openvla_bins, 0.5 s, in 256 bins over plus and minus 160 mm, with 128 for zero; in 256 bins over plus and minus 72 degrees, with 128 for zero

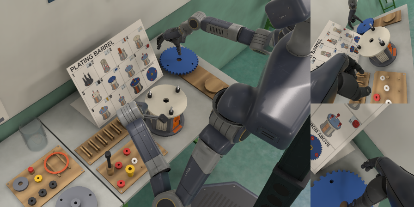R 69 -262 1817, -2 61 79, -91 -34 23, 92, tips 15 -6 125, 24 100 125, 6 100 125, -10 40 66, -22 39 60. L -51 76 1380, -2 62 78, -14 78 -62, 21, tips 15 -22 126, 15 -73 127, 6 -43 74, -10 -40 66, -22 -39 59. Base. Camera 1331, 2 -62 -78

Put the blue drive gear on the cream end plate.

128 128 128 128 128 128 242 128 128 128 128 128 128 128 128 128 128 128 128 128 128 128 128 128 128 128 128 128 185 128 147 125 129 112 125 128 128 128 128 128 128 128 128 128 128 128 128
